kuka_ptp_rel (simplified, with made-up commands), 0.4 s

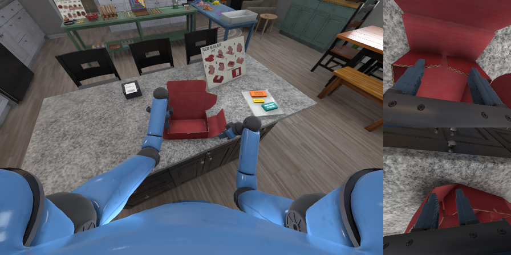R joints 8 7 117 26 -107 -40, 505 -185 1105, 30 38 -88, -69 72 8, 32. L joints -6 33 81 0 -113 -81, 613 156 1099, 2 0 -100, 100 5 2, 78. Torso joints 843. Base. Head 0 55. Camera 97 0 1758, 58 0 -82, 0 -100 0

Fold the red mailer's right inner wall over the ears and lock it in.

R: PTP_REL {A1 11.47, A2 7.31, A3 -15.71, A4 10.94, A5 -0.63, A6 10.27}
L: GRIP(79.0)
